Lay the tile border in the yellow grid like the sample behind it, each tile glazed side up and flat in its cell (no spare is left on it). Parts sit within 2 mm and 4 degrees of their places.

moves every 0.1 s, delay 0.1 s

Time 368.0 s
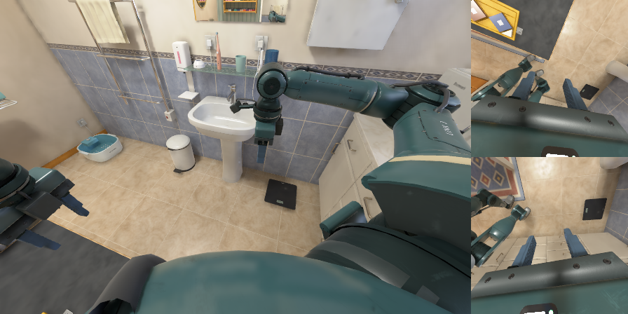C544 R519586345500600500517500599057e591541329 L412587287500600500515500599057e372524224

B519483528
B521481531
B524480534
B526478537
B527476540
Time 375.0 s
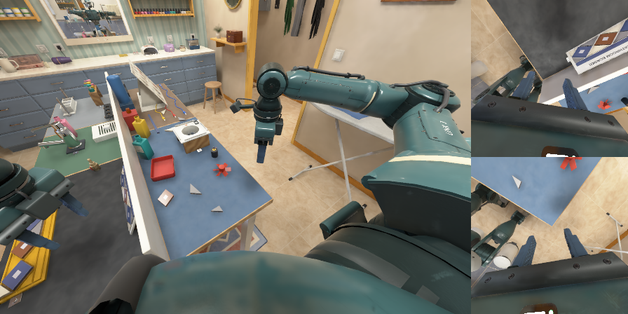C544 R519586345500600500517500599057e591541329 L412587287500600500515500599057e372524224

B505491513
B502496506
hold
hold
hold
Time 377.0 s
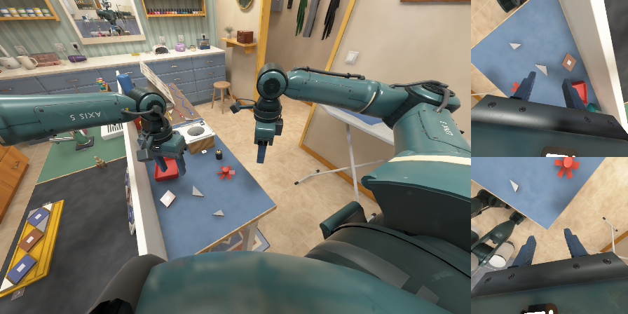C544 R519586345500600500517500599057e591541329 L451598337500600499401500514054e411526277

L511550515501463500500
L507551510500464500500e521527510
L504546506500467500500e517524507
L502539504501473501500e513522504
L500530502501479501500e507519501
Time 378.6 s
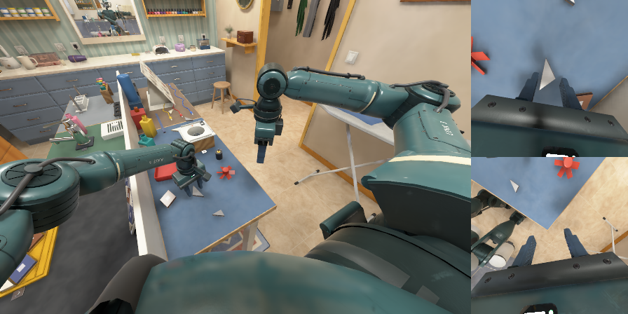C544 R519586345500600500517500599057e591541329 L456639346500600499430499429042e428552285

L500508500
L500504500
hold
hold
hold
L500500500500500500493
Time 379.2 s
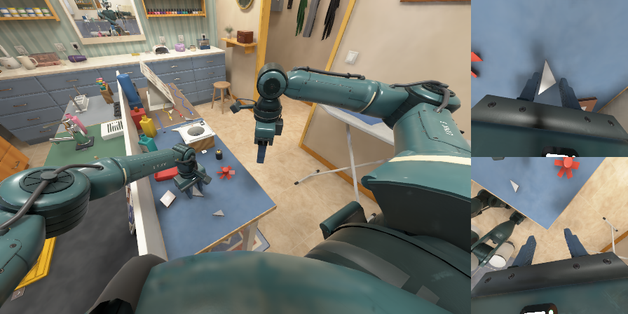C544 R519586345500600500517500599057e591541329 L456643346500600499430499428041e430555285

hold
L500500500500500500493
L500500500500500500493
L500500500500500500493
hold
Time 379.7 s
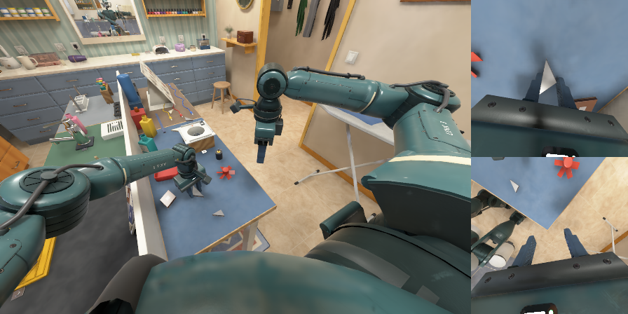C544 R519586345500600500517500599057e591541329 L456643346500600499430499428029e430555285

hold
L500500500500500500493
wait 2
R488500493 L499489500500507500500
R474500484500499500497 L499478500500515500500
R464500478 L499475500500527500500
R458501475500499500496 L499478500500539499500
R457507474 L498480500500544499500
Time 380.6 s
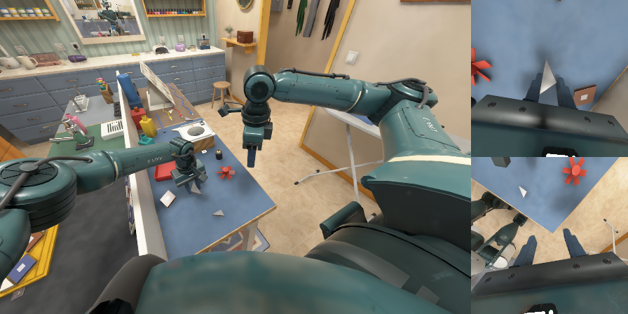C544 R509586339500600500516500599054e583541334 L456636346499600499415499447028e427550285

R459515475500499501500e459504515 L498480500500545500500
R467527479e467509510 L497480499500545500500
R474538484500499501496e472517506 L496480499500545499500
R482546489e480521503 L494481499500546499500
R488549492500499500500e486522501 L492481500500546500500
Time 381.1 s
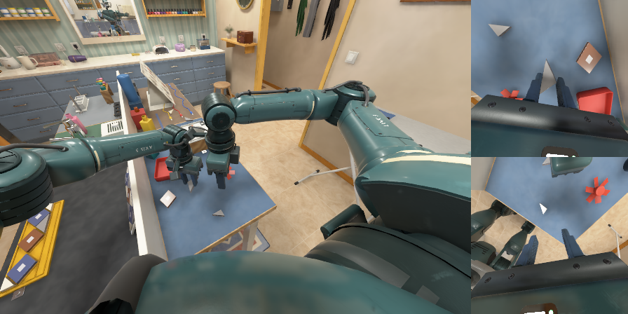C544 R489598327500600501514499599048e562546342 L454625346500600499404500529028e422544284

R492550494500499500500e489525499 L491482499500545500500
R495548496500499501500e493524497 L489483498500545499500
R497543498500499501500e496520497 L486487497500545499500
R498536499500499500497 L483490497500545500500
R500527499500499500500 L481494497500545500500
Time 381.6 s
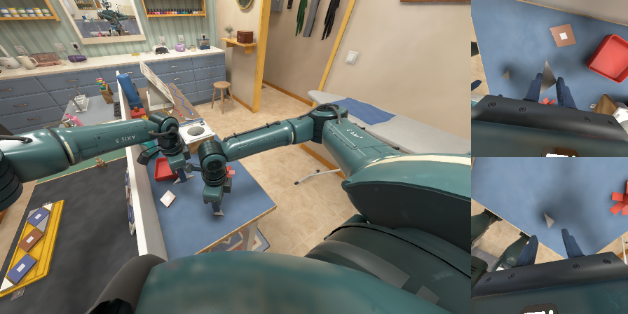C544 R485624324500600500513500599048e556558341 L448615345500600500461500592028e415540281

R500519500 L480497497500545499500
R500510500 L480499497500545499500
L480500497500546500500
L480500496500545500500
L482500496500542500500
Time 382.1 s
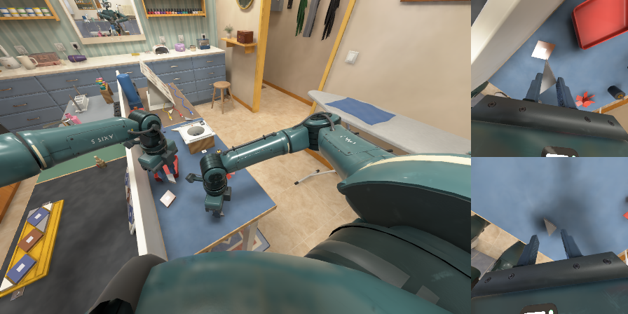C544 R484633324500600500512500599045e555562340 L437613343500600499545501589028e408540277

L484500498500536500500
L487501498500529500500
L493500499500517500500
hold
L500500500
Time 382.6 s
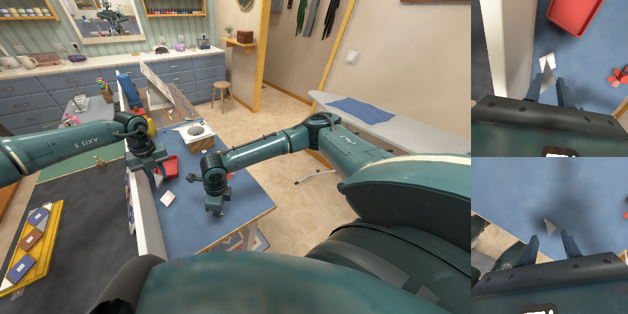C544 R484633324500600500512500599045e555562340 L430613342500600499587501549028e403541274

hold
R501502500500500500492
R502508502500499500500
R503514504500498500500
R502516504500498500497
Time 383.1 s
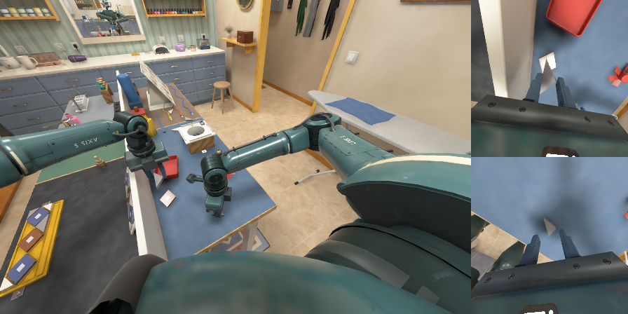C544 R485634324500600500512500599040e556563340 L430613342499600499587501548028e403541274

R501515502
R501512501
R501508500
R500504500
hold
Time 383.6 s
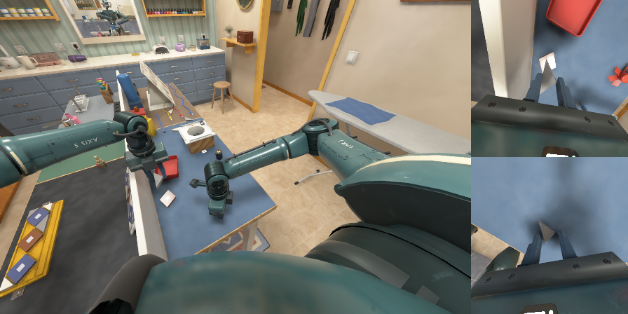C544 R486642325500600500510500600034e556566339 L430613342499600499587501549028e403541274

hold
R500500500500500500493
hold
hold
R500500500500500500493
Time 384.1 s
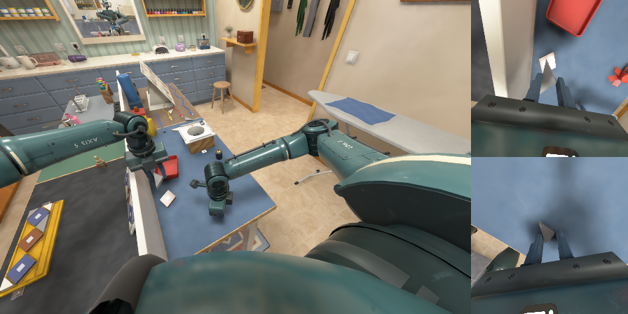C544 R485642325500600500510500600027e556566339 L430613342499600499587501549028e403541274

hold
R500500500500500500493
hold
R500500500500500500493
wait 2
R500487500500503500500 L500487500
R500472500500508500500 L500473500
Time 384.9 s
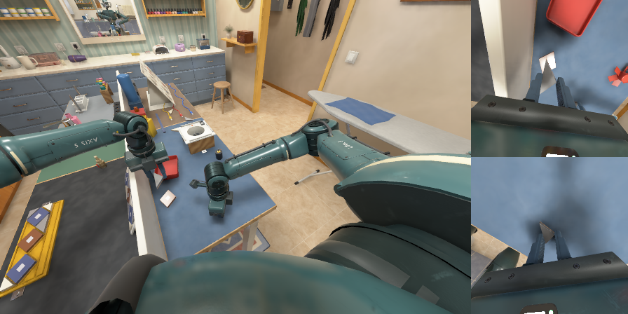C544 R485642325500600500510500600022e556566339 L430613342499600499587501549028e403541274

R499460500500517500500e504481505 L497462499
R498455500500526500500 L492459497
R497452500500530500500 L480466492
R496451500499531500500 L467477486
R494451501499531500500 L459488483e476490477
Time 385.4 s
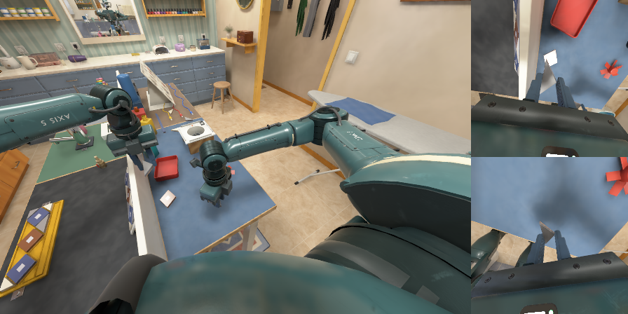C544 R485621325500600501545499589022e557558341 L425595340499600500587501549028e399532271

R491452500500531500500 L456496482
R487454500500532500500 L456500482
R482456500500532500500e480477504 L456502482
R474462500500531500500 L459511484
R466471500500531500500 L465521486
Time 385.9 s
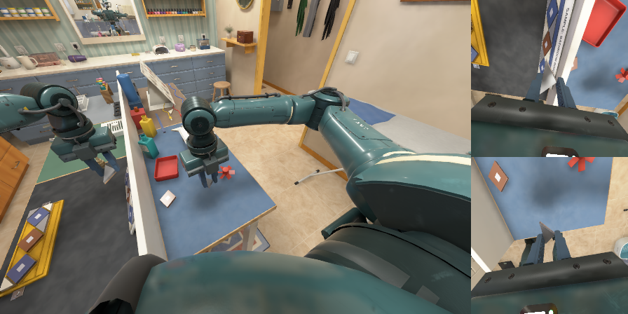C544 R479594325500600500588500548022e551547343 L402592330500600499587500549028e386530257

R459485500500530500500 L477532491
R457496500500528500500 L489538495
R462500500501524500500 L496536498
R470501500501519501500 L499529500
R483501500500511501500 L501516500
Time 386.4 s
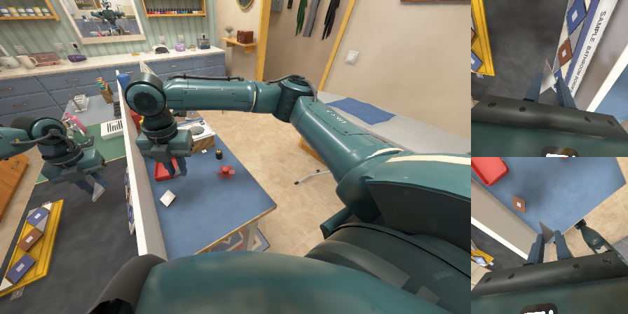C544 R458586325501600500600499496022e530542341 L391608325500600499587501549028e382538253

hold
hold
hold
hold
B500502500
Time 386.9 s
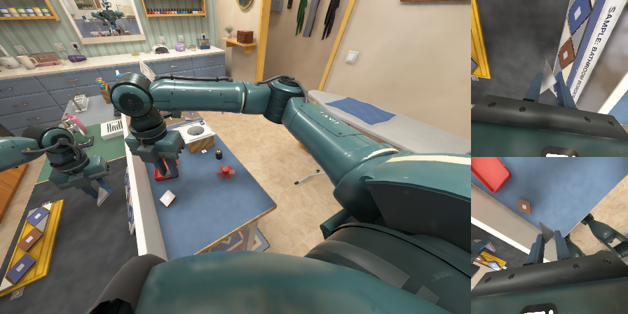C544 R454586325500600500599500486022e526542341 L391612325499600499587501549028e382540253

B499506500
B499510500
L499500500 B498513501
B498517501
B498520501
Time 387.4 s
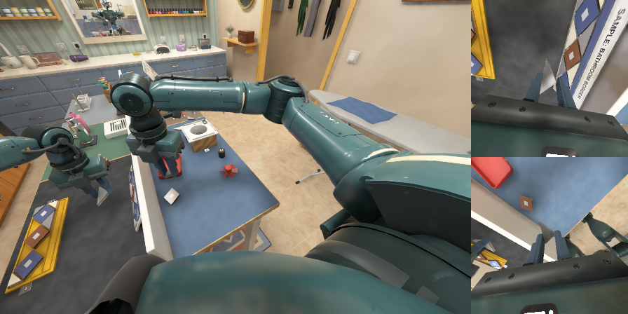C544 R454586325500600500599500486022e527542341 L391612325499600499587501549028e383540254

B497523501
B496526501
B496529501
B497531501
B496533501
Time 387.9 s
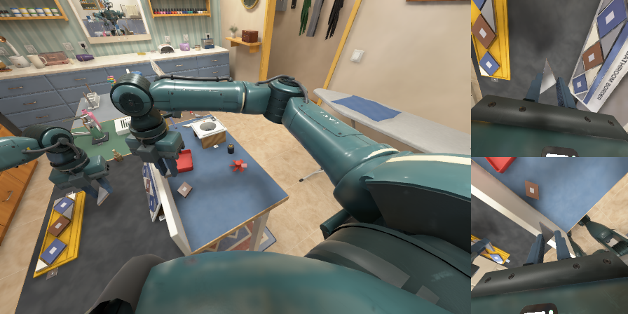C544 R454586325500600500599500486022e527542342 L391612325499600499587501549028e384540255

B496535501
B496536501
B496537501
B495538502
B495538502
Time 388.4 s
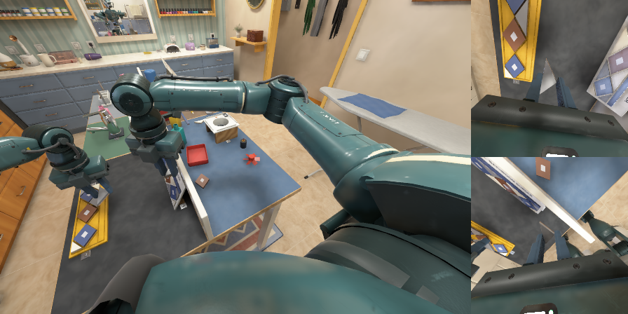C544 R454586325500600500599500486022e528542342 L391612325500600499587501549028e384540255

B495537501
B496536501
B496535501
B496534501
B496532501
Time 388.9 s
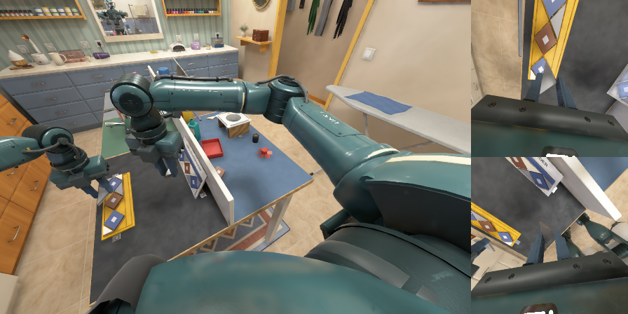C544 R454586325500600500599500486022e528542342 L391612325500600499587501549028e384540254

B496530502
B496528501
B497525501
B498522501
B498518501
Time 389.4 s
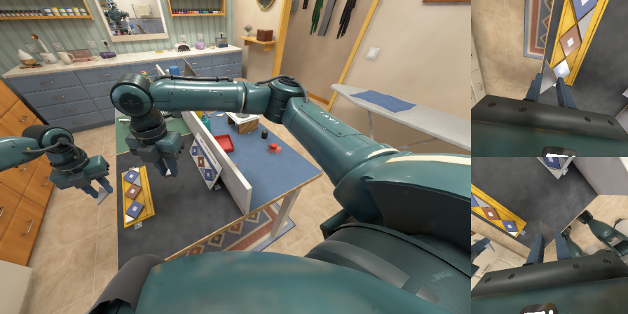C544 R454586325500600500599500486022e527542341 L391612325500600499587501549028e383540254

B498515500
B498511500
B499508500
hold
R500500501
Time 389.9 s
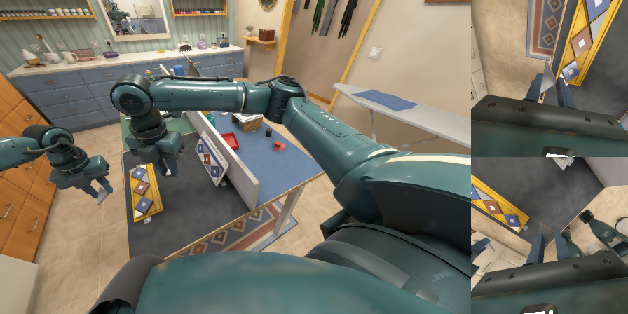C544 R454586325500600500599500486022e526542341 L391612325500600499587501549028e383540254

hold
hold
hold
hold
hold
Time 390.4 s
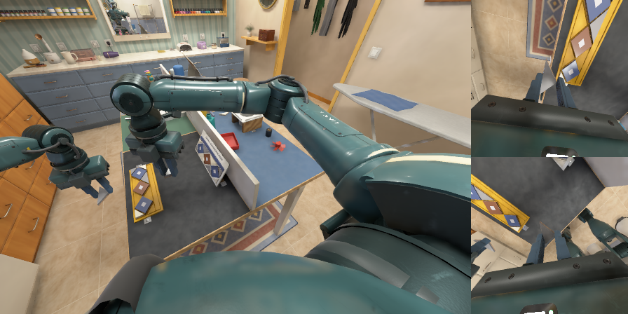C544 R454586325500600500599500486022e526542341 L391612325500600499587501549028e382540253

L509500508
L518502516
L524509521
L525518522
L518529516
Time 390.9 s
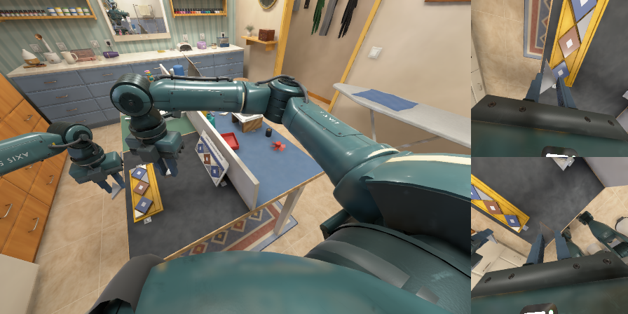C544 R454586325500600500599500486022e526542341 L399615332500600499587501549028e387542260

L510536509
L504535504
L502529502
L501522501
L500516500
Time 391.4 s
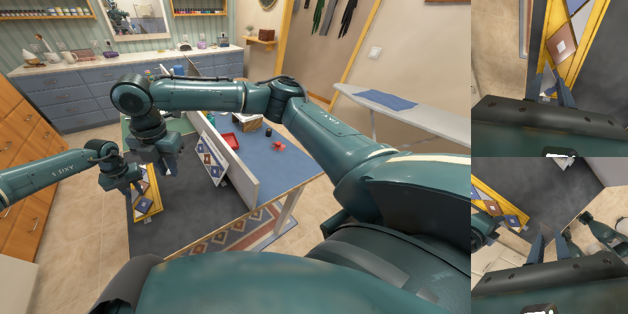C544 R454586325500600500599500486022e526542341 L403632336499600499587501549028e395552267

L500509499
hold
L500500500
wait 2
L498502498500499500500
L497504496500498500500
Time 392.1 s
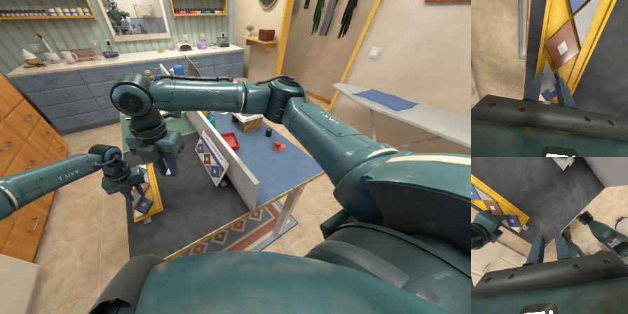C544 R454586325500600500599500486022e526542341 L403636336499600499587501548028e395555267

L497505495
L498505497500499500500
L499505499
L499504500
hold
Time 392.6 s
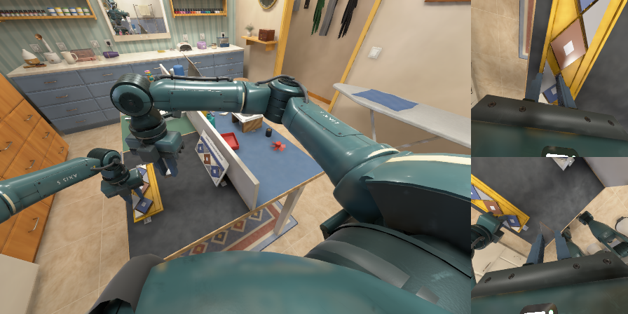C544 R454586325500600500599500486022e526542341 L402638335499600499586501550028e394556266

hold
hold
L500504500500500500510
L500504500500500500507
hold
hold
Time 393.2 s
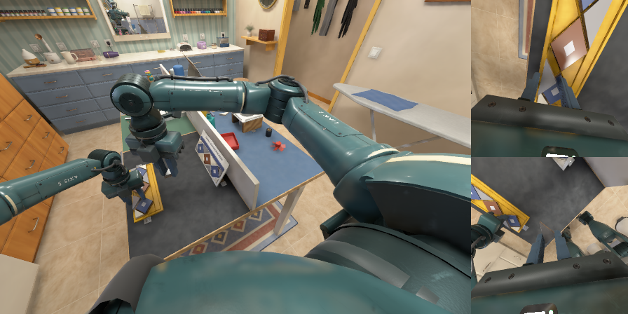C544 R454586325500600500599500486022e526542341 L402639335500600499586501550038e395556266

hold
hold
hold
L499499500499500496500
L499498500499500491503
L499499500499500489500
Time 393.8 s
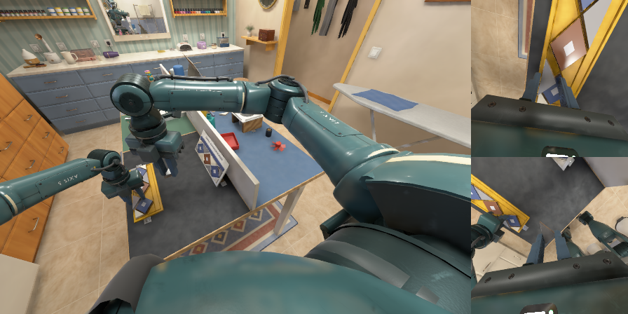C544 R454586325500600500599500486022e526542341 L402639335502600499586499550035e395557266

L499499501498500489504
L499499501498500489500
L499499501499501491500
L500499500500501495500
L500499500500500498500
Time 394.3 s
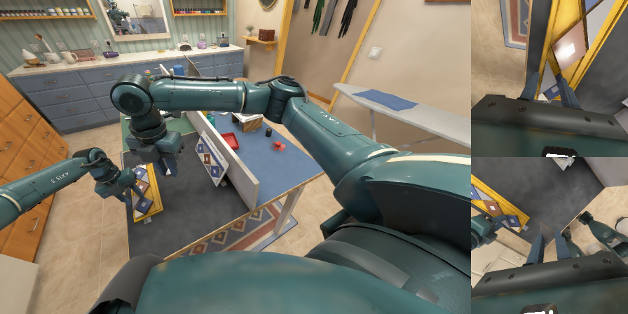C544 R454586325500600500599500486022e526542341 L401638335522597496585483550040e397561266

L500500500
hold
hold
hold
L500502500
L501503500500500500493
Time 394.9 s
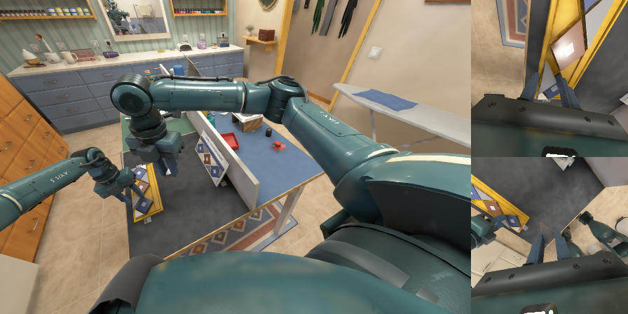C544 R454586325500600500599500486022e526542341 L401638335524597496585481550040e397561267

hold
hold
L500500500500500500493
hold
L500500500500500500493
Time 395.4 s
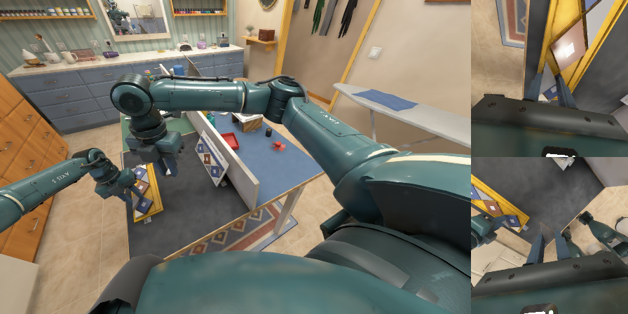C544 R454586325500600500599500486022e526542341 L402639335524597496585481550029e397561267

hold
L500500500500500500493
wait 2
L499497501500500505500
L499494501501499509500
L499493503502500511500
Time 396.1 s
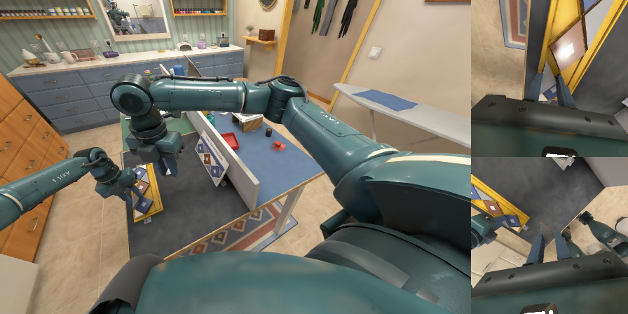C544 R454586325500600500599500486022e526542341 L402638335519598497585485550028e397561267

L498494505502500511500
L496496508501500510500
L495498510501500509500
L496499507501500506500
hold
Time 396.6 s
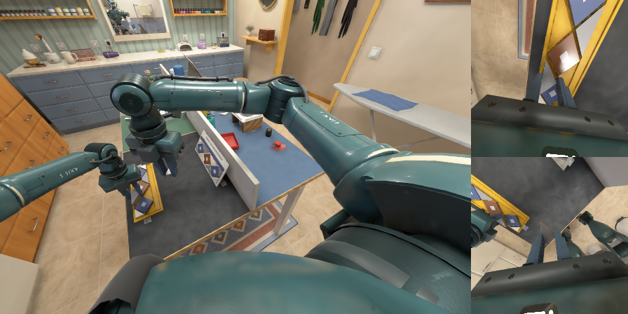C544 R454586325500600500599500486022e526542340 L400636339500600499586500550028e397556268

L500500500
hold
hold
L500503499
L500506499
L500506500
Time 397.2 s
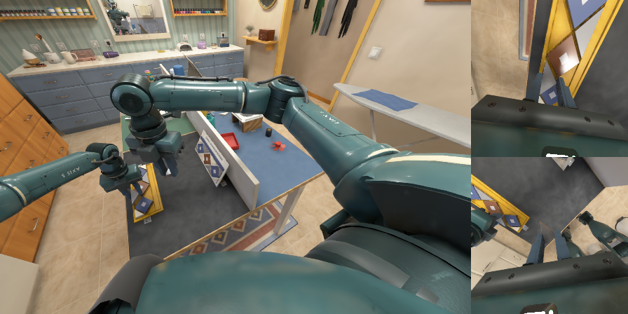C544 R454586325500600500599500486022e526542341 L399636339500600499586501550028e398556269

L500505500
L500504500
L500504500
hold
hold
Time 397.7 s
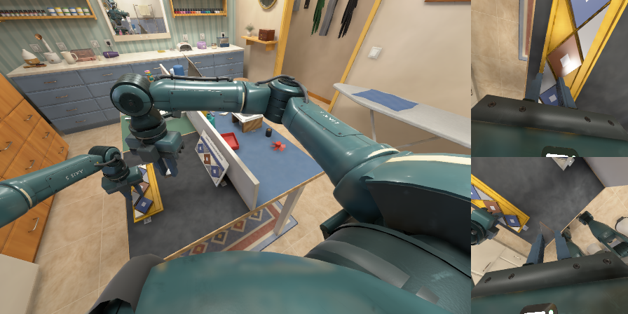C544 R454586325500600500599500486022e526542341 L399639339500600499586501550028e399558269

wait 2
L501500501
hold
L500500500500501500510
L500500500500501500507
hold
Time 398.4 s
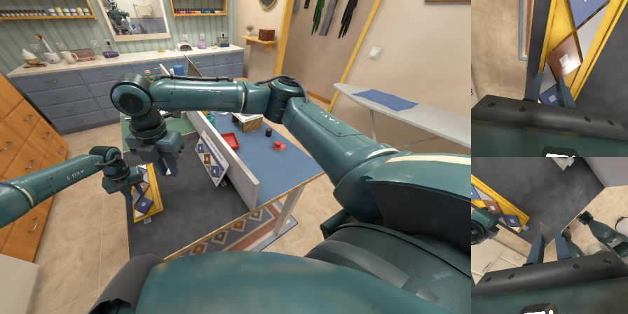C544 R454586325500600500599500486022e526542341 L400639339499600499587501549033e399558269

hold
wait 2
L500486500
L500471498
L499461492
L498458483e476470482
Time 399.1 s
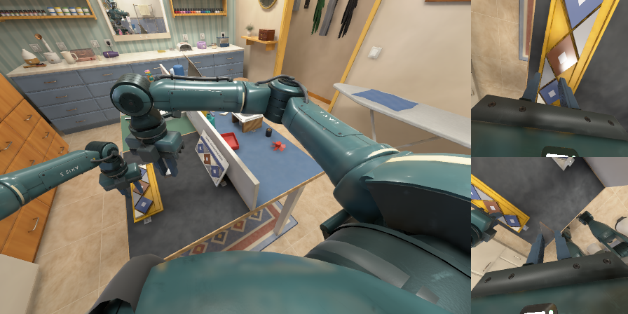C544 R454586325500600500599500486022e526542340 L400633339499600500587501549035e397554268

L497462472e472471475
R498500500 L497469463499500500503e471475468
R486499501 L496478456e472481462
R472500502 L496486452e474487460
R460501502 L496494450e477492458
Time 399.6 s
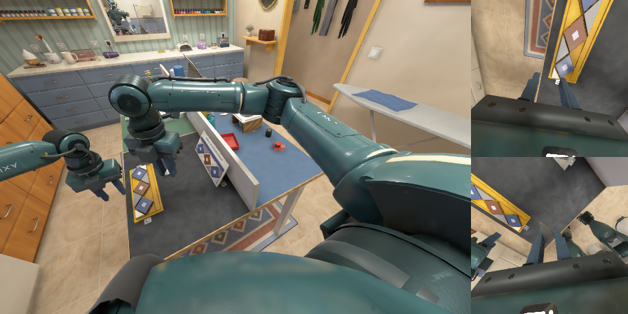C544 R451586325500600500599500486022e523542340 L398615323499600500587501549038e382541253

R453502503 L495497450e480493456
R453511503 L496499449
R458522503501499501500 L496500449
R467534502 L496500452
R476543501 L496501455
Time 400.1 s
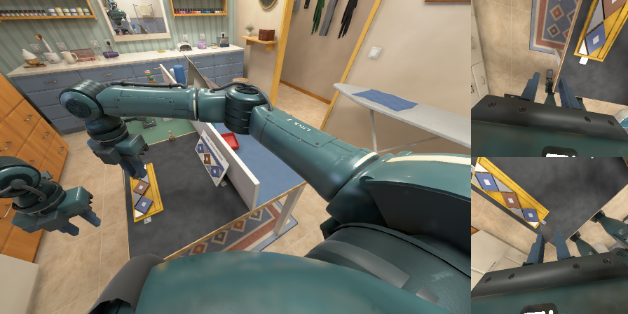C544 R430589326501600499599499486022e502543329 L397612298499600500587501549038e371537228

R484549501 L497501461
R490550501 L498500469
R494550501500499500500e492521488 L498500483
R495548500 L499500494
R497542500
